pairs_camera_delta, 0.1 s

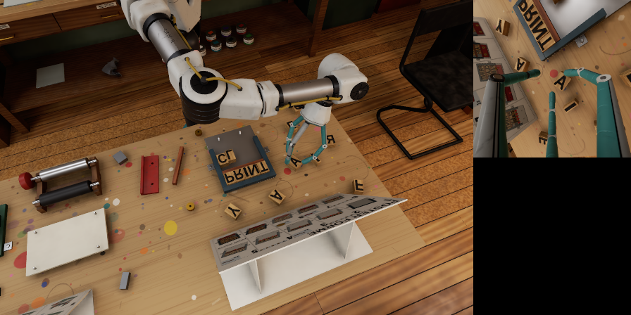R 180 -1 923, -27 75 60, 63 -33 70, 59, tips 0 -36 199, 31 18 199, -31 18 199. Base. Camera 839, -3 -54 -84

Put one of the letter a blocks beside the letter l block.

position x=+0 y=+7 z=+9 grip=+1 thumb thumb_x=+0 thumb_y=+0 thumb_z=+0 index index_x=+0 index_y=+0 index_z=+0 middle middle_x=+0 middle_y=+0 middle_z=+0 | base forward=+0 left=+0 turn_left=+0.0
